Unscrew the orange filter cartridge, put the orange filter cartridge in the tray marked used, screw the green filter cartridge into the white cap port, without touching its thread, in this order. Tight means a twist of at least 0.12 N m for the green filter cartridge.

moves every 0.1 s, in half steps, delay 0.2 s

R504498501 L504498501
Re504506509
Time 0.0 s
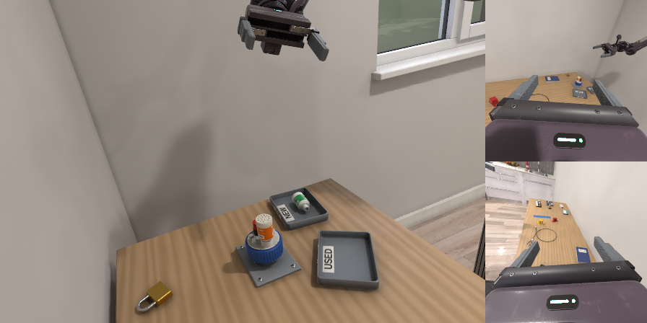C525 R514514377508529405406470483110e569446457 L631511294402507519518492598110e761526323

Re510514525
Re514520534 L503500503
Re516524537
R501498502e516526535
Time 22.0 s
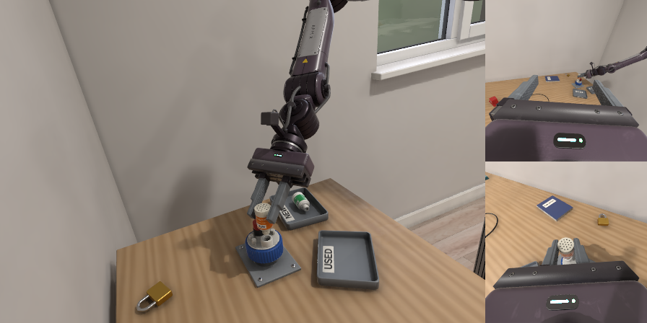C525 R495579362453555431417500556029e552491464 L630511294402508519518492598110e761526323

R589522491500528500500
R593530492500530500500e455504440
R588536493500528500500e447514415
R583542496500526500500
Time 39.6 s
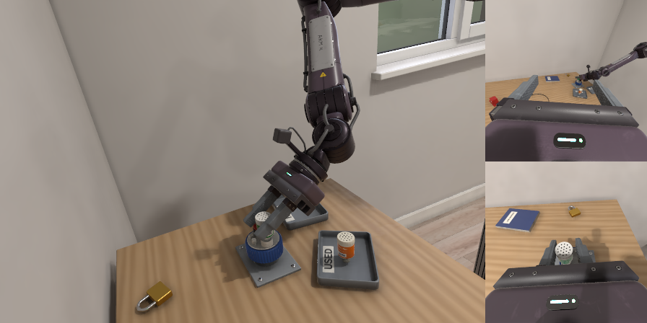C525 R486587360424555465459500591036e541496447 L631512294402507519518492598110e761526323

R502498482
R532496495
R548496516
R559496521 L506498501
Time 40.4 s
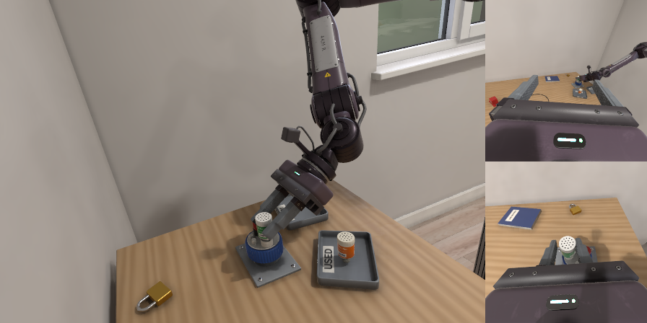C525 R494587364424555465459500591036e542495448 L631511294402507519518492598110e761526323

R457498490
R445498482
R449498481 L501500502
R472498479
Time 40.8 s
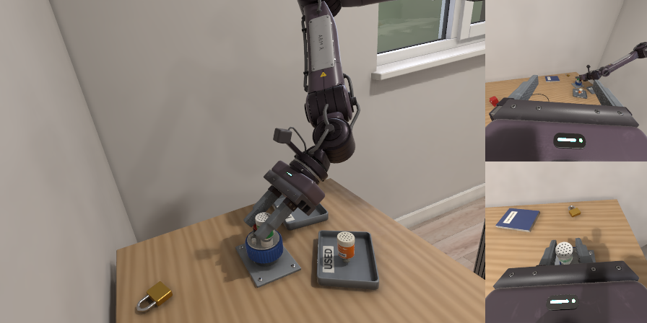C525 R487587361424555465459500591036e541496447 L631511294402507519518492598110e761526323

R500498482
R530498495
R548496514 L504498501
R559496521
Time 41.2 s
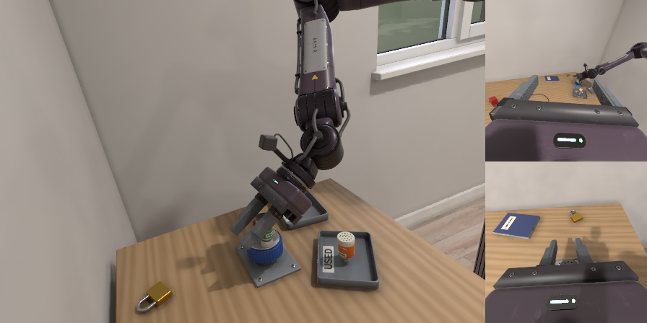C525 R485587359423555466459500591036e540497444 L630511294402508519518492598110e761526323

R554496522
R531498516
R506498508
R495498503
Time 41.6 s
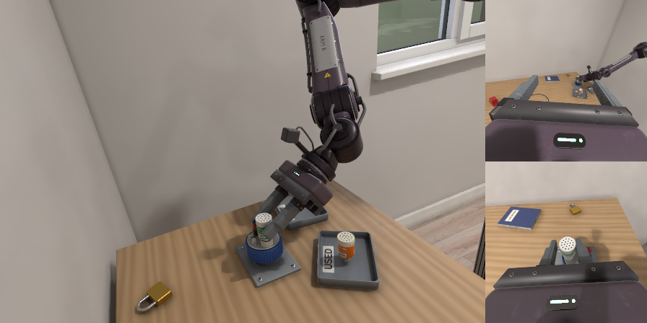C525 R494587363424555466459500591036e542495448 L631511294402507519518492598110e761526323

R495498503
L503498503
hold
hold
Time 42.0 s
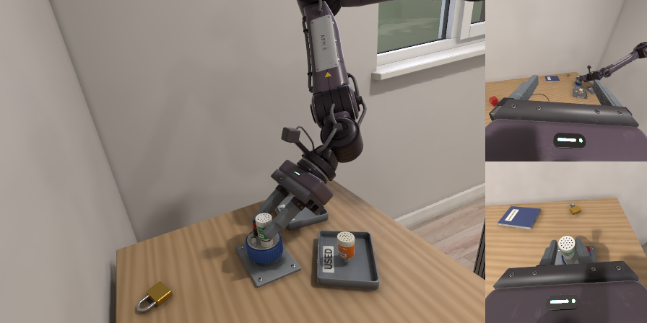C525 R493587363424555466459500591036e542495448 L630511294402507519518492598110e761526323

hold
R504498509
R503498515
R492498508
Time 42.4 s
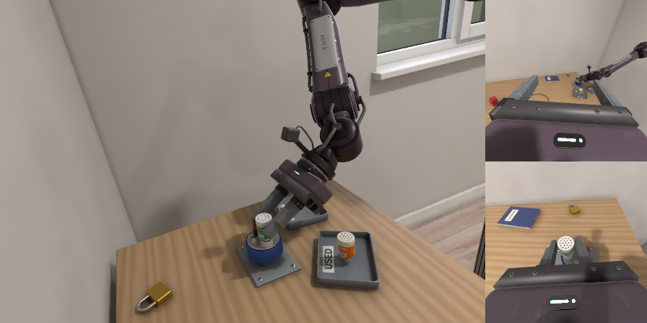C525 R493587364424555466459500591036e542495449 L631511294402507519518492598110e761526323

R478498497
R467498492
R467500490
R483500486
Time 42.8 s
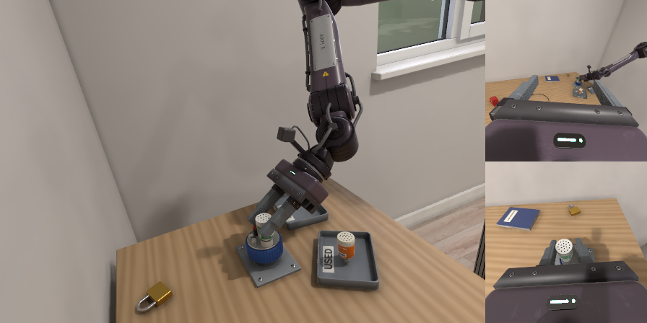C525 R490586362424555465459500591036e542495448 L631511294402507519518492598110e761526323

R502498482
R521496491
R531498508
R538498513 L506498501
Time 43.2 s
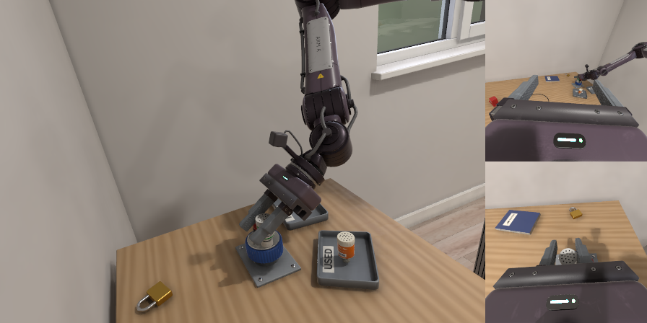C525 R489587360423555466459500591036e541496446 L630511294402508519518492598110e761526323

R535496515
R520496517 L504500501
R499498520
R481498510
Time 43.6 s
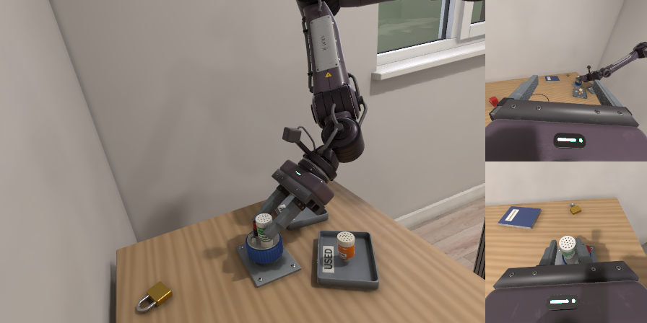C525 R495586364424555466459500591036e542495448 L631511294402507519518492598110e761526323

R474500496
R465500491
R467498490 L501498502
R485498486
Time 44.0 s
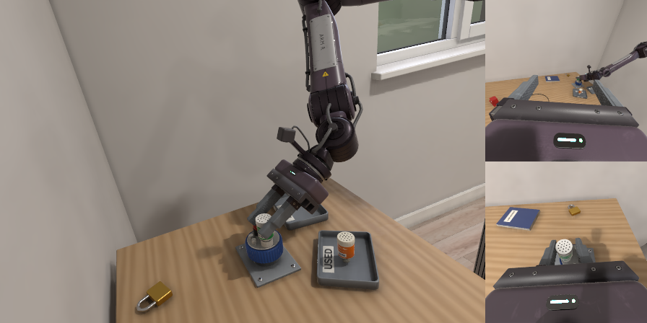C525 R490587362424555465458500591036e542495447 L631511294402507519518492598110e761526323

R504498483500498502500
R523498489500484500500
R534498504500470500500
R540496512500462500500e518490537
